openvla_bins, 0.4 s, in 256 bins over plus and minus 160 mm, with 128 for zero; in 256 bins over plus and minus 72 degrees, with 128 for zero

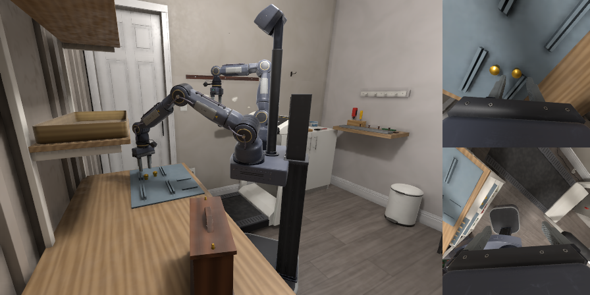R -32 -290 1409, 0 97 25, 37 -24 90, 110. L -423 113 1130, 0 97 25, -58 21 -79, 44. Base. Camera 471, 0 -97 -25

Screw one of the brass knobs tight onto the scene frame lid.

128 128 128 128 128 128 255 128 130 128 128 128 128 103 128 128 128
